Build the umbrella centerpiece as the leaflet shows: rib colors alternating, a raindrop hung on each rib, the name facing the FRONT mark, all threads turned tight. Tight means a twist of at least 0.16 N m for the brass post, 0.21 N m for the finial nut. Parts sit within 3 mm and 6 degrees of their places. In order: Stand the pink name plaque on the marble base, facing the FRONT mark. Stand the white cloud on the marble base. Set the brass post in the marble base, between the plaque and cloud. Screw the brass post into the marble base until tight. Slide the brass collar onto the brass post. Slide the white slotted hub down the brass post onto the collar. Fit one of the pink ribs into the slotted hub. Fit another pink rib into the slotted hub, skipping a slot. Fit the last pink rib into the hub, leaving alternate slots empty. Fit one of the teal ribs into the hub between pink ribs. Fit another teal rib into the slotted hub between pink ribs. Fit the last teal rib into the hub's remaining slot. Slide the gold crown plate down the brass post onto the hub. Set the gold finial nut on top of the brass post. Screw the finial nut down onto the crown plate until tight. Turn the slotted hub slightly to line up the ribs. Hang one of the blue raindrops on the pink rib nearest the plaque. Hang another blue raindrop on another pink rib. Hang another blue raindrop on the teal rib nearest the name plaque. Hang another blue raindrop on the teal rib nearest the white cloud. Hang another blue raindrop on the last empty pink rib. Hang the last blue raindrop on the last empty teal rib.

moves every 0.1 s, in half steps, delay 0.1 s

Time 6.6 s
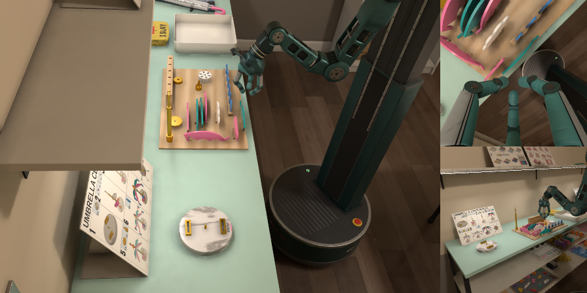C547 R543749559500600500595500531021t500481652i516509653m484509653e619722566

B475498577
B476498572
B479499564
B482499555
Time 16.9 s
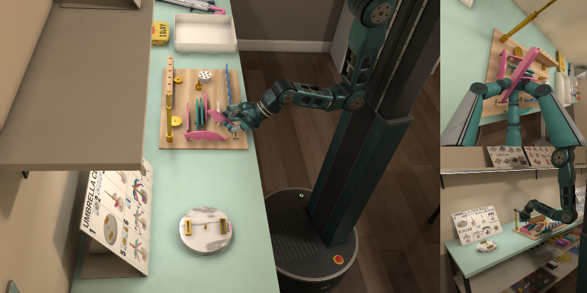C547 R521752522433559545522458588002t500487653i506504652m494504651e625724530

R480476450562432515500i489487491m513486489
R481478448562432515500i489487491m513486489
R481482446562434515500i490487491m512486489
R481484444564434515500i490487491m512486489
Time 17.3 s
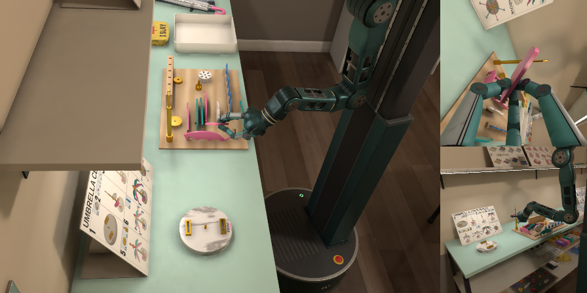C547 R516746511410534528491424564002t500487653i506504652m494504652e626724532

R484488442566434516500i490487491m512486489
R484490440566436516500i490487491m512486489
R487494437566436516500i490487492m512486490
R489498435567436514500i491487492m512486490
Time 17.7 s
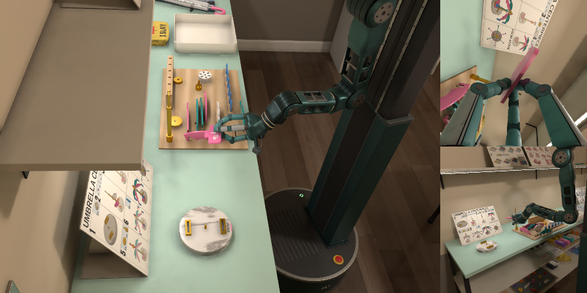C547 R513743498402518495482403516002t500487653i506504652m494504651e625724532

R491502435567436514500i491487492m512486490
R491504433566438516500t500519489i491486492m511486490
R494508432566438516500i491486492m511486490
R496510430569436514500i491486492m511485490
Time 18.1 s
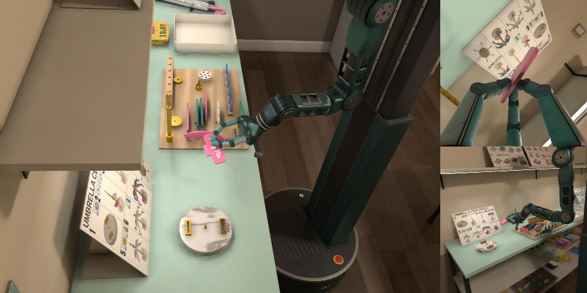C547 R511743484410518460497407464002t500487653i506504652m494504651e620725530

R500514431569436514500i492486492m511485490
R502518431567436514500i492486492m511485490
R504522432567436514500t500518491i482490487m517490488
R504524432567436514500
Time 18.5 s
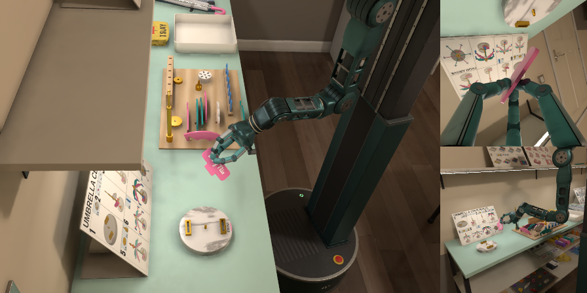C547 R511747469431535436530434431002t500487653i506504652m494504651e612725526

R506526430567436514500
R511528429567436512500
R512532431567436512500
R514534431567436510500
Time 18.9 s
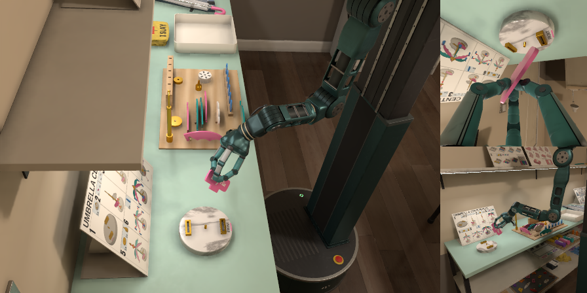C547 R513753455457562434567473431002t500487653i506503652m494504651e602724519

R516534432568436508500
R518536434568436506500
R519540436568438504500
R519542440567442498500
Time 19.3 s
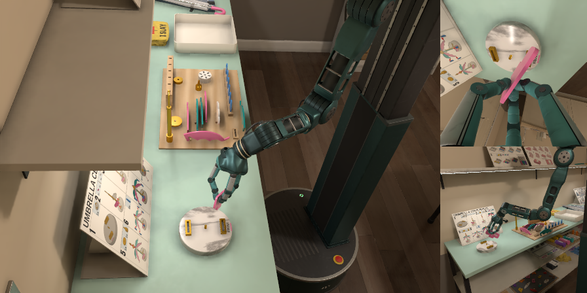C547 R517761441478587456593504463002t500487653i506503652m494504651e592720506

R518542446566448493500
R513538460554460491500
R508534477536474492500
R503524492517488493500
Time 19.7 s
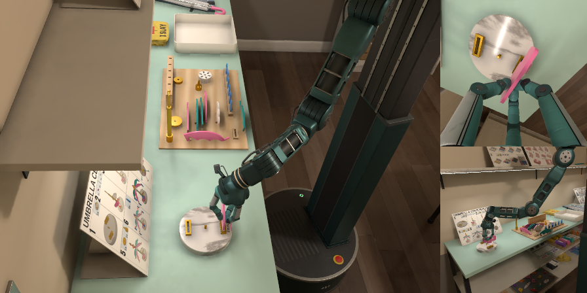C547 R520770431491599493600509502002t500487653i506503652m494504651e583710488

R502512500
R502502502500500498500i483490488
hold
hold
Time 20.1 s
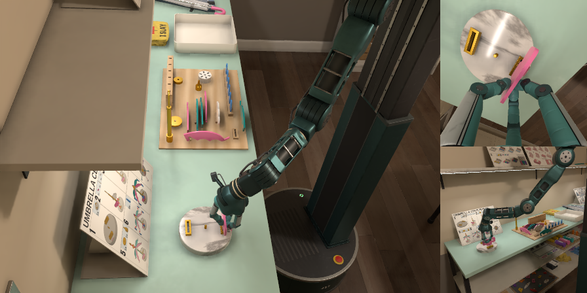C547 R521773431495600501600505508002t500487653i506503652m494504651e581706484

R500504500499500504500
R502508502
R504510503
R502508502
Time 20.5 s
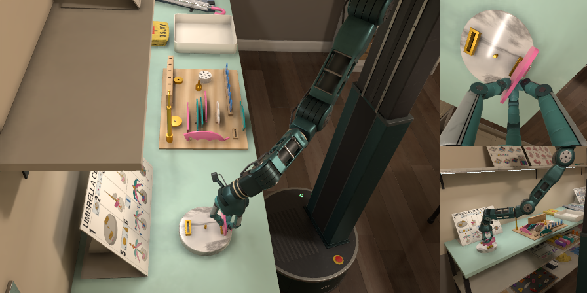C547 R521774431493600501599506508002t500487653i506503652m494504651e582707484

R500510500
R500514500500500502500
R500516500
R500516500
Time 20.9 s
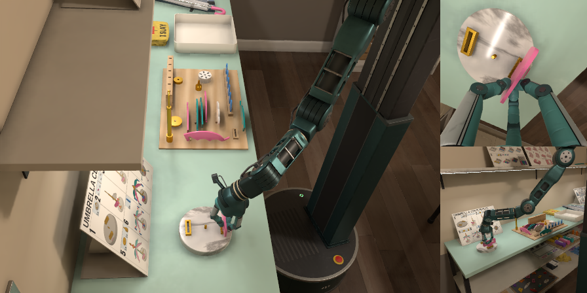C547 R521776431493600501599507508002t500487653i506503652m494504651e581707484

R500510500
hold
hold
hold
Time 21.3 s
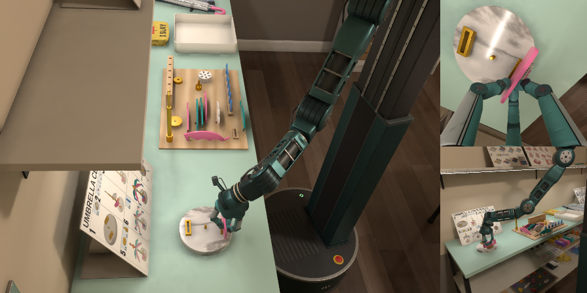C547 R521778431493600501599507508002t500487653i506503652m494504651e581707484

Rt500510496i492495495m509494495
Rt500500499i499500500m501500500
Rt500499500i501500500m499500500
Rt500499500i501501500m499501500
Rt500499499i502501499m498501499
